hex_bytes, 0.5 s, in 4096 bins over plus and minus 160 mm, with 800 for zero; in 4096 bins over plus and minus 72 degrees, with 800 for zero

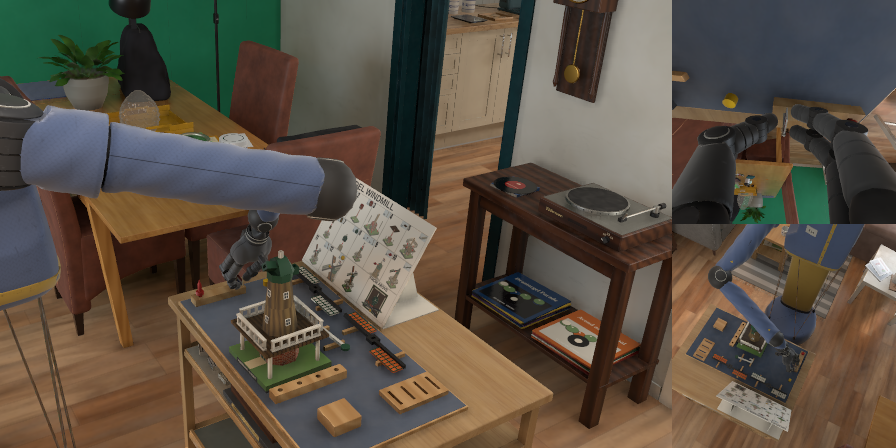R -220 1056 1795, -27 89 37, -81 0 -59, 16, tips 0 -20 177, 15 18 178, -15 19 178. Base. Camera 1126, 2 44 90, 100 -4 0

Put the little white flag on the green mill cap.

80480780F800800800F698008417FC8007AE7FE8007C07FD800800800
